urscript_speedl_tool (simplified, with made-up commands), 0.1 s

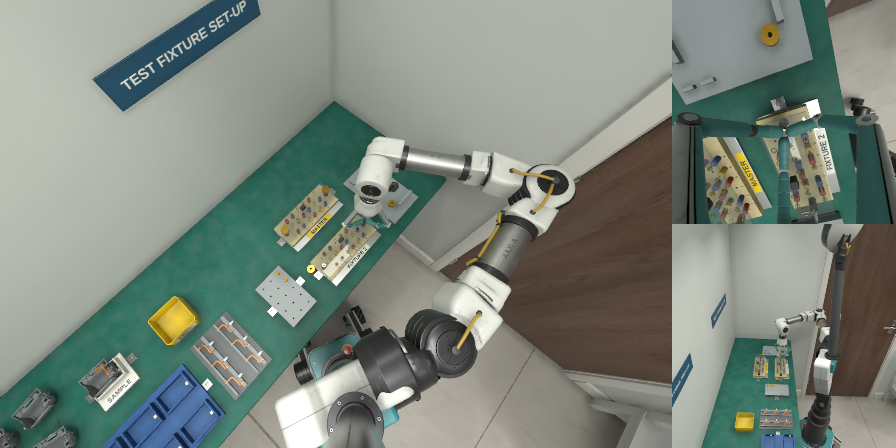R 86 901 349, 0 100 0, 0 0 -100, 5, tips 0 -8 167, 8 5 168, -8 5 168. Base. Camera 940, 0 93 36, 100 0 0

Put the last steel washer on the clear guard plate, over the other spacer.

speedl(in_tool([-0.003, -0.004, 0.048, 0.00, 0.00, 0.00]), a=5)
rq_move(255)
set_thumb([0.000, 0.000, 0.000])
set_index([0.000, 0.000, 0.000])
set_middle([0.000, 0.000, 0.000])
set_base([0.000, 0.000, 0.00])
